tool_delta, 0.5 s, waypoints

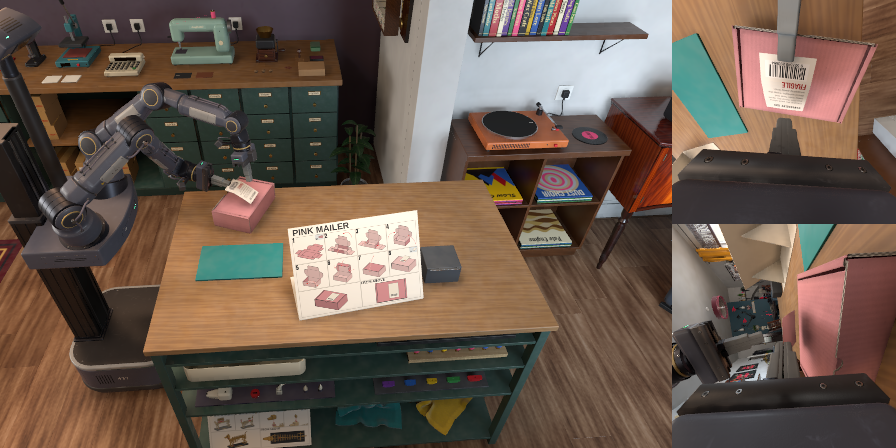R -413 1112 1506, 95 18 -27, -17 98 5, 0. L -322 1071 1489, 11 98 -14, 28 10 96, 0. Base. Camera 1249, 0 66 75, 100 -1 0

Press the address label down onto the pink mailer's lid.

R499499499500500500500 L499499498500501500500 B500500500
